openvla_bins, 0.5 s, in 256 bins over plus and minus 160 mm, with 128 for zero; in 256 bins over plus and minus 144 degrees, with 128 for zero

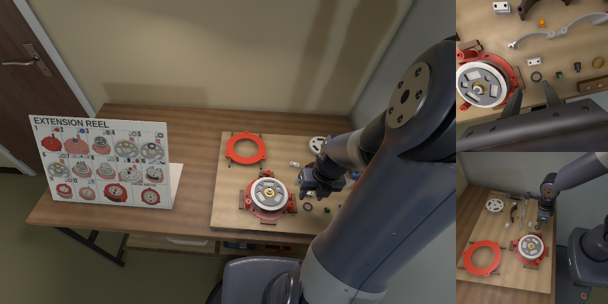R 256 137 683, -1 62 78, 100 5 -3, 44. Base. Camera 1511, 0 -62 -78

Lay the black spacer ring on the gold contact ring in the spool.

135 145 147 128 128 128 101 128 128 128
